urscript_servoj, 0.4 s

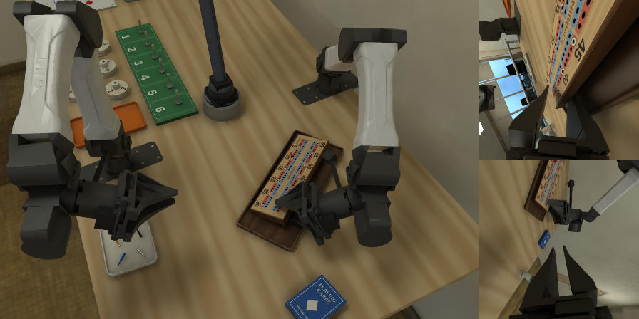R joints -25 -4 119 65 21 -19, 313 -249 173, 40 84 -35, -16 45 88, 16. L joints 30 45 77 53 33 -10, 356 -27 32, -37 -75 -55, 49 35 -80, 36. Camera 710 -328 762, -55 30 -78, 47 88 1
servoj([-0.4423, -0.0772, 2.0745, 1.1367, 0.3598, -0.3394]) # right
rq_move(200) # right
servoj([0.5183, 0.7930, 1.3422, 0.9211, 0.5822, -0.1828]) # left
rq_move(132) # left

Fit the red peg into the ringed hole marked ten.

servoj([0.5184, 0.7571, 1.3442, 0.9109, 0.7117, -0.2115]) # left
